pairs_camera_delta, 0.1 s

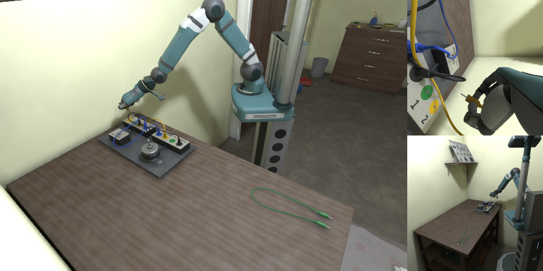R -382 -136 1091, -59 38 71, -58 41 -70, 2, tips 18 33 107, 19 55 108, 6 45 62. Base. Camera 667, -2 -80 -60

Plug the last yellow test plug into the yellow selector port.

position x=-13 y=+13 z=+34 rotation rx=+3.8 ry=-2.3 rz=+2.1 grip=-2 thumb thumb_x=+0 thumb_y=+7 thumb_z=-4 index index_x=+3 index_y=-12 index_z=-7 middle middle_x=+0 middle_y=+0 middle_z=+0 | base forward=+0 left=+0 turn_left=+0.0
